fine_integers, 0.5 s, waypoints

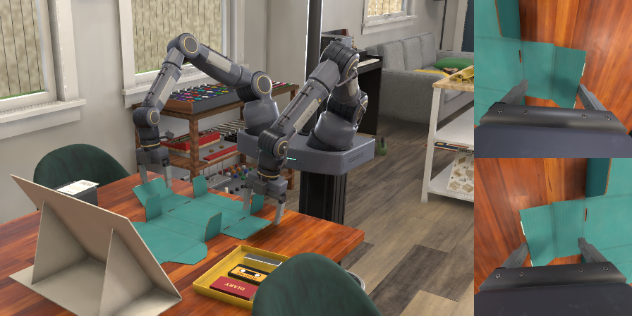R 559 -220 63, -1 16 -99, -5 99 16, 100. L 537 201 64, 1 -16 -99, -5 99 -16, 100. Base. Camera 1763 1095 734, -74 -60 -31, -63 78 0
55949,-21984,6343,793,-31293,-2476,10046,53694,20066,6388,-869,31232,-2491,10043,0,0,0

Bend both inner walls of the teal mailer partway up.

55614,-15882,14420,890,-30585,-6527,9962,54018,14013,14461,-739,30571,-6551,9963,-17,1,1
